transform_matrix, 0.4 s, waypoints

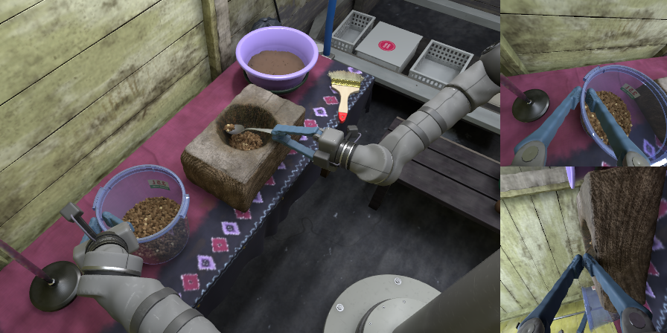R 572 -111 145, 99 0 -15, -15 1 -99, 0. L 763 298 159, 70 -35 -61, -45 -89 0, 9. Camera 306 434 850, 31 -49 -81, -85 -52 -2
right matrix: -0.007 -0.154 0.988 0.572 -1.000 0.011 -0.005 -0.111 -0.010 -0.988 -0.154 0.145; gripper: 0.000
left matrix: 0.551 -0.447 0.705 0.763 -0.272 -0.895 -0.354 0.298 0.789 0.004 -0.615 0.159; gripper: 0.009

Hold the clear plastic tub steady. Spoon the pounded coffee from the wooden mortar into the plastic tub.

right matrix: 0.006 0.139 0.990 0.547 -1.000 0.012 0.004 -0.109 -0.011 -0.990 0.139 0.182
left matrix: 0.548 -0.450 0.705 0.763 -0.279 -0.893 -0.353 0.298 0.788 -0.003 -0.615 0.159; gripper: 0.000
